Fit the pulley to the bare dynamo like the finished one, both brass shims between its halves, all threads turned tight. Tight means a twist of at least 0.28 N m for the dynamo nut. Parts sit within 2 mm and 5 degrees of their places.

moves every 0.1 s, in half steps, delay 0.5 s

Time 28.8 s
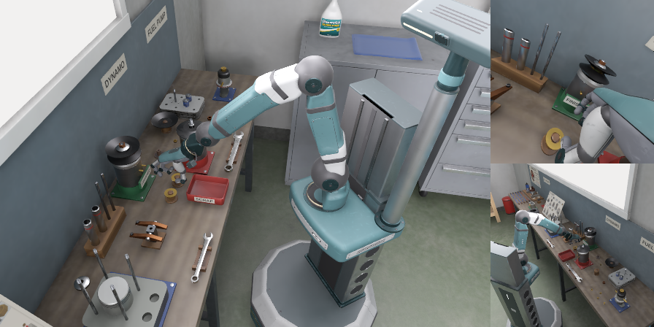C544 R433732467489598481408496538030t516516607i516578607m506544575e535627461

hold
R500514503499504499500
R500530503496506499500
R500536503496506499500
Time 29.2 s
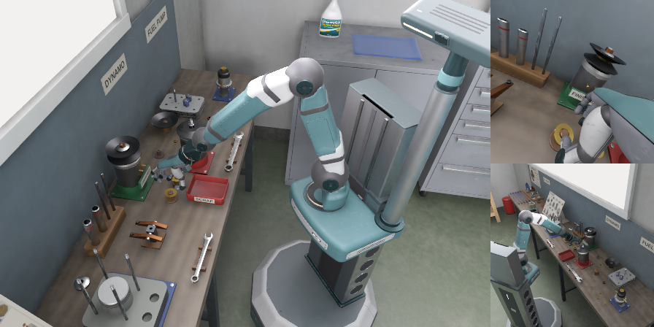C544 R432735466490597478409500541030t516516607i516579607m506544575e532628461

R501534501
R500526500
R500518500
R500510500
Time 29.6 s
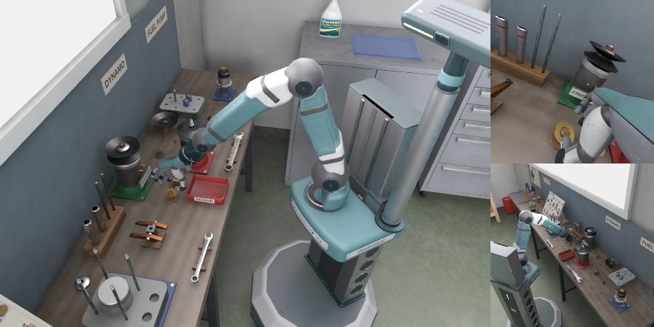C544 R432739467490597477410501543030t516516607i516579607m506544575e530629462

hold
hold
Rt500503499i500495500
Rt500504499
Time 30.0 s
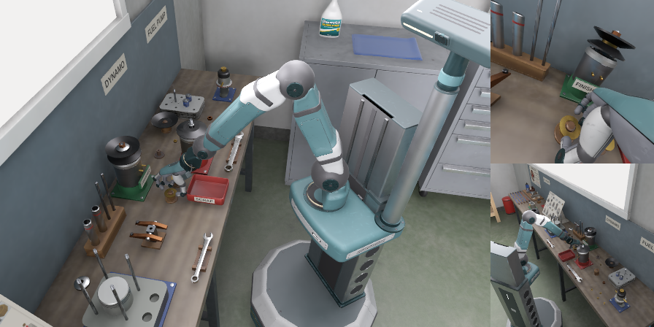C544 R432745467490597476410502544030t516516607i516579607m506544575e526631462

Ri500495500
Rt501505499i501495500
Rt501504500i501495500
Rt500499500i500499500
Rt499500500i500498499m500500499
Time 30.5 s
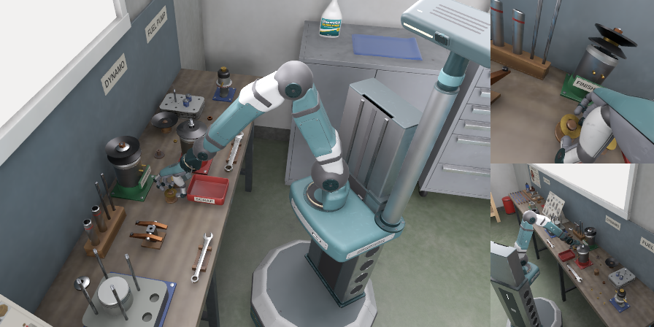C544 R432745467490597476410502544026t516518607i516575607m506544575e526631462

Rt499503499i500496498m500500497
Rt500505499
Rt501506499i501495499m500500497
Rt501503499i501497500m500500497
Ri500497500m500500497
